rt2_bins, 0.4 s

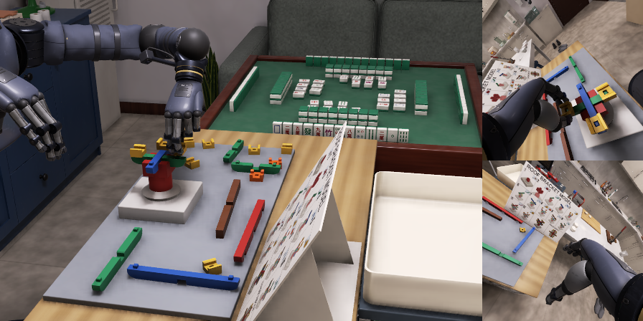R 424 -334 329, 0 0 -100, 100 0 0, 96, tips 15 -12 123, 21 106 124, 4 106 125, -13 107 122, -28 104 102. L 511 81 165, -1 -3 -100, -12 99 -3, 26, tips 15 -24 125, 24 -64 126, 6 -66 125, -10 -43 56, -22 -42 51. Camera 1033 -1199 743, -26 87 -41, 96 28 -2

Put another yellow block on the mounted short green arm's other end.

0 128 128 128 128 128 128 0 128 128 128 128 128 128 128 128 128 128 128 128 128 128 128 128 128 122 128 128 129 227 128 128 128 128 128 128 128 128 128 128 128 128 128 128 128
